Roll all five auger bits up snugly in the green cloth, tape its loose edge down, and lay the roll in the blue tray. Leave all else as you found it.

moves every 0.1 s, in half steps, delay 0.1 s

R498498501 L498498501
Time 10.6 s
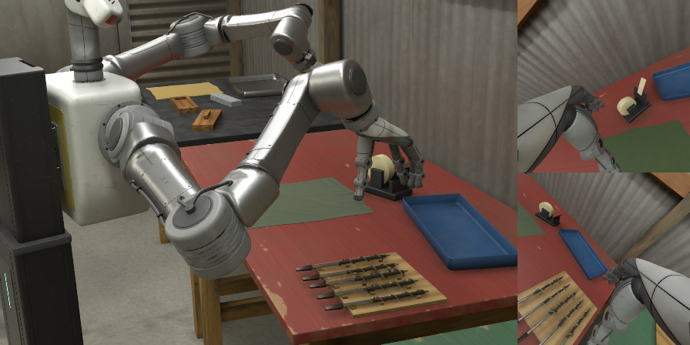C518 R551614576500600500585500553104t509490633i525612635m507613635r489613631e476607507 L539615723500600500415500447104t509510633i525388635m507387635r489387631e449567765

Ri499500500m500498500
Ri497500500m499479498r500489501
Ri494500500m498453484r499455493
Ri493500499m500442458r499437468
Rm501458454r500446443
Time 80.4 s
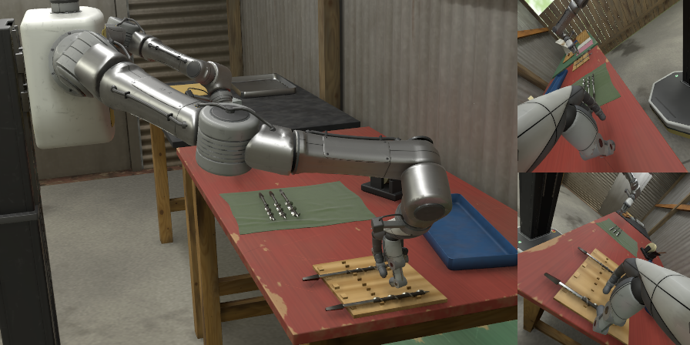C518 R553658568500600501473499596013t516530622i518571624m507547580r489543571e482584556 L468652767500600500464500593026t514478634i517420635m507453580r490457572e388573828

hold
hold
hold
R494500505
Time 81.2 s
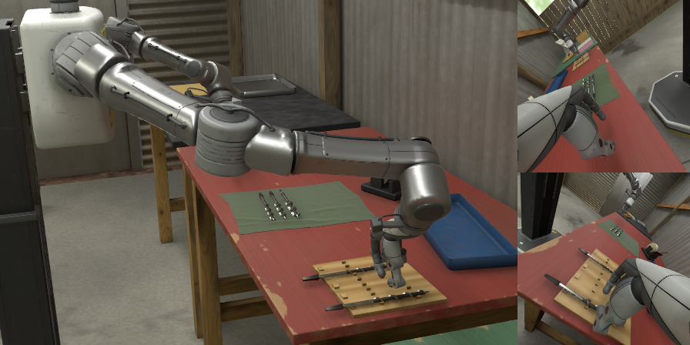C518 R553659569500600500473500596013t516530622i518571624m507547580r489543571e481584556 L468652767500600500464500593026t514478634i517420635m507453580r490457572e388573828

R493530502
R493536502e511514518
R498532501498498499500
R498526501
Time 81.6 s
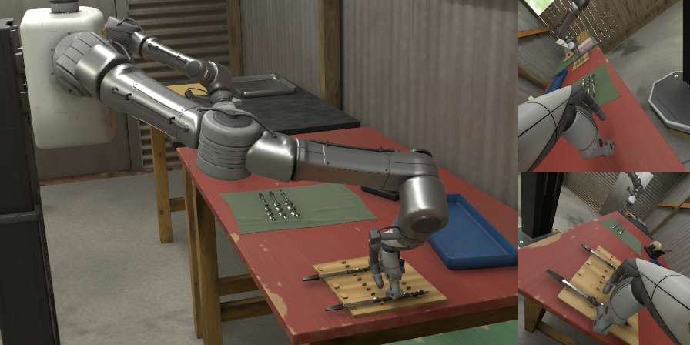C518 R552665569499600500473500596013t516530622i518571624m507547580r489543571e482586558 L468652767500600500464500593026t514478634i517420635m507453580r490457572e388573828

R495522503
R496512501
hold
hold
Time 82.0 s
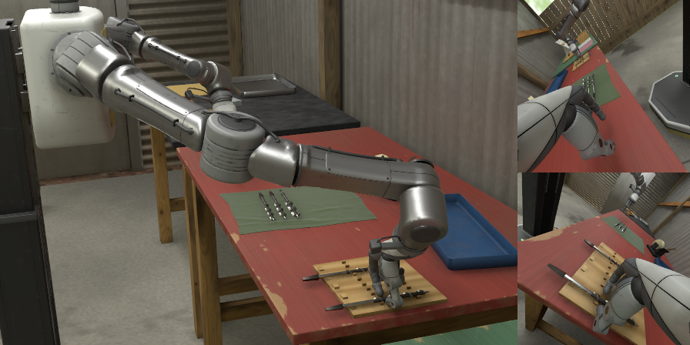C518 R552669569500600500472500596013t516530622i518571623m507547580r489543571e483588560 L468652767500600500464500593026t514478634i517420635m507453580r490457572e388573828

hold
Rt500503500i500497500
Rt501504500i501496500
Rt501504500i501496500
Rt501504500i501496500
Rt501504500i500496500
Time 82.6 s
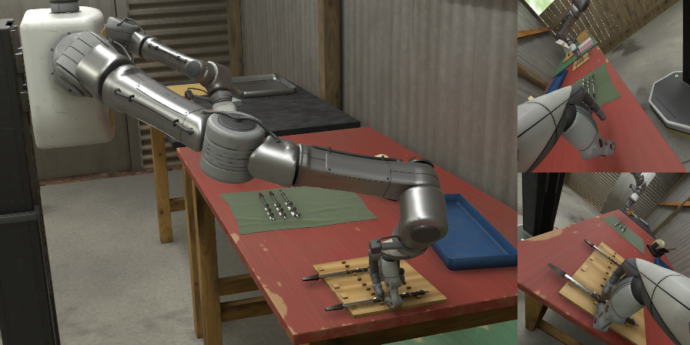C518 R552669569500600500472500596008t517534622i519567623m507547580r489543571e483589560 L468652767500600500464500593026t514478634i517420635m507453580r490457572e388573828

Rt501504501i500496501
Rt500499500i500496501
Rt500499500i500496501
Ri501495500
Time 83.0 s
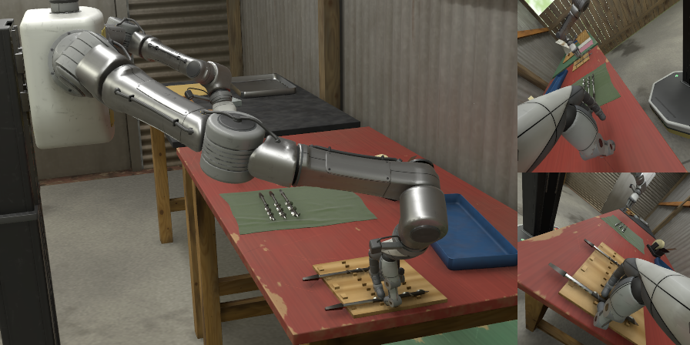C518 R552669569500600500472500596004t517535623i519563624m507547580r489543571e483588560 L468652767500600500464500593026t514478634i517420635m507453580r490457572e388573828

Rt501506498i501496498
Rt501514495i502490494m500500498r500500497
Rt502521492i503484490m500500496
R496494499t502521492i503483489r500500497
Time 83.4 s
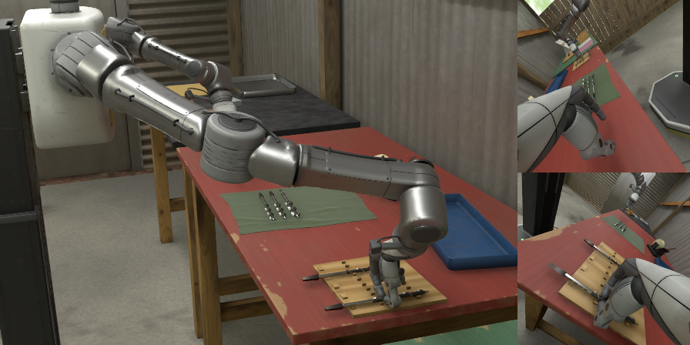C518 R552669569500600500472500596000t518537621i519560623m507547579r489543570e483589560 L468652767500600500464500593026t514478634i517420635m507453580r490457572e388573828

R496482501t502520493m500500497r500500497
R498468501t502519493i503482490m500500497r500500497
R498456501t502519492m500500497r500500497
R498452501t501514494i501487493m500500497r500501497
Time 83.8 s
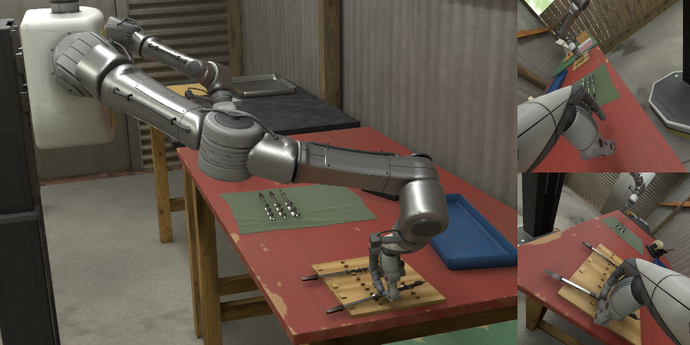C518 R552665569500600499472500596000t518539622i520560623m507548574r489543566e482587558 L468652766500600500464500593026t514478634i517420635m507453580r490457572e388573828

R498452501t501511496i502490495m500500497r500501497
R498462501t501513494i502488493m500500497r500501497
R498478499t501515493i503486492m500500497r500501497
Rt501517492i503484491m500501497
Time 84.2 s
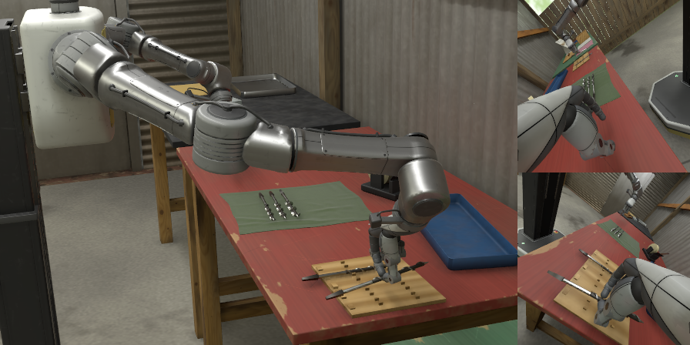C518 R552657569500600499472501596000t518539622i519560623m507548570r489545562e480583555 L468652767500600500464500593026t514478634i517420635m507453580r490457572e388573828

Rt502519491i504483489r500501499
Rt502519492i501483489r500502499
R492488512501504504500t502520491i503481489
R485474529499510510500t502521491
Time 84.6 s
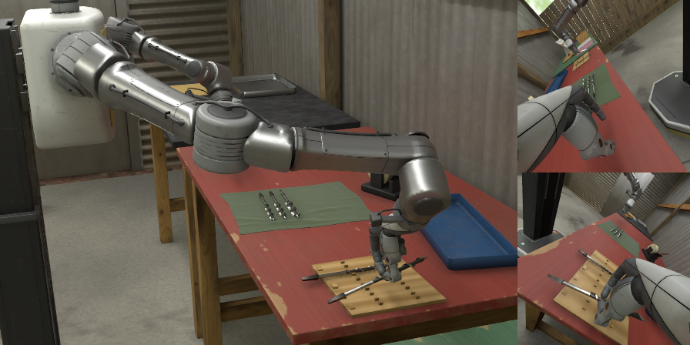C518 R552656569499600500472500596000t518539622i519560623m507549568r489547560e481582555 L468652767500600500464500593026t514478634i517420635m507453580r490457572e388573828

R477466550498520514500t502521491
R468466572500528513500t502521491e472478467
R460476586502532507500t502521491e461474457
R454488593504536501500t502521490e457478456
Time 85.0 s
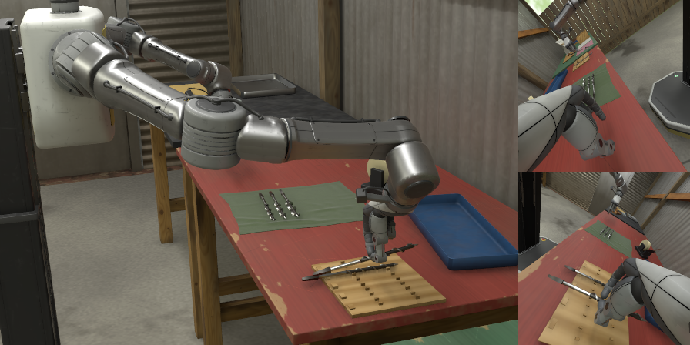C518 R547650581490600500488499599000t518539623i519560623m507549568r489547560e476579549 L468652767500600500464500593026t514478634i517420635m507453580r490457572e388573828

R451496594506538500500t502521490e454480459
R451496594507538498500t502521490e462480468
R451498594507536496500t502521490e468480474
R453498595507536496500t502521490
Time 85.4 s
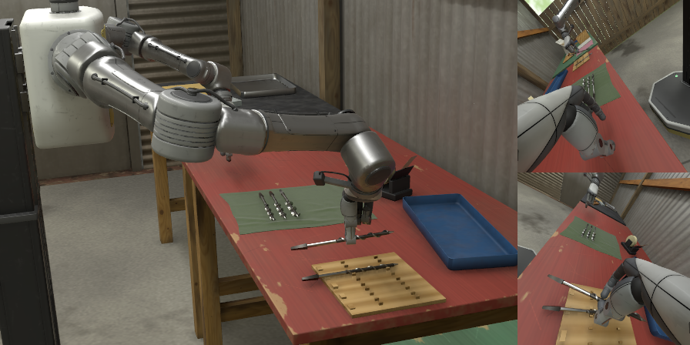C518 R537650601491600504515497599000t518539623i519560623m507549568r489547560e467573540 L468652767500600500464500593026t514478634i517420635m507453580r490457572e388573828

R453500595506538495500t502521490
R453498595506538495500t502521490
R451498596506536495500t502521490
R448498597507536496500t502521490
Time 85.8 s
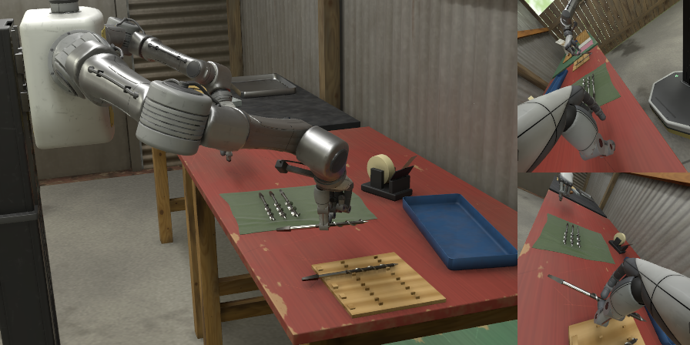C518 R528650621496600509541494591000t518539623i519560623m507549568r489547560e462569537 L468652767500600500464500593026t514478634i517420635m507453580r490457572e388573828

R448498599507536496500t501521490
R450498598507536496500t501521490e478630518
R455498597506536493500t501521490e480650538
R455500595506538493500t501521490e485650558
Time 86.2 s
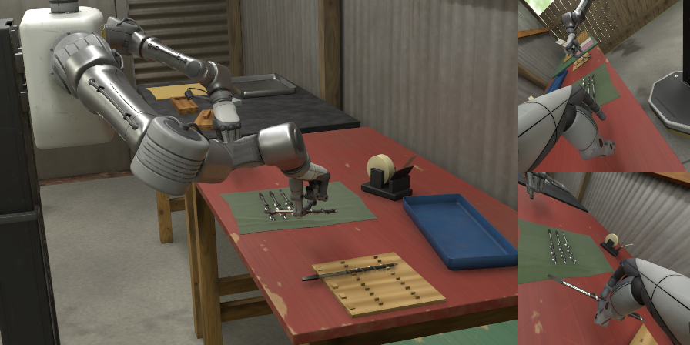C518 R518650642500599513562490577000t518539623i519560623m507549568r489547560e460585539 L468652767500600500464500593026t514478634i517420635m507453580r490457572e388573828

R455500595506538495500t501521490
R453498597505538497500t501521490
R453500597503538497500t501521490
R453500597504536495500t501521490
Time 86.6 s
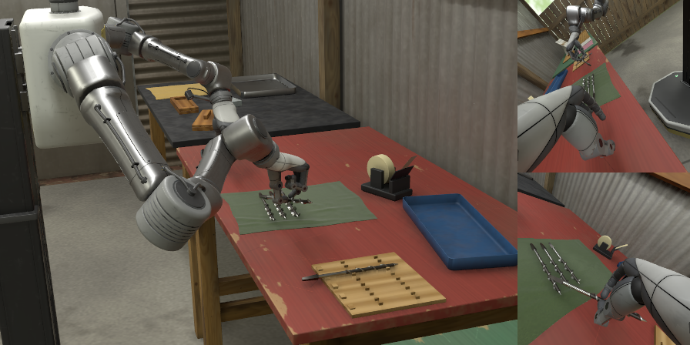C518 R509650662507598516581485557000t518539623i519560623m507549568r489547560e457615553 L468652767500600500464500593026t514478634i517420635m507453580r490457572e388573828

R453500597504536495500t501521490
R451500596503536497500t501521490e499588646
R450502598502536499500t501521490e497570651
R452504598503536497500t501521490e488558653
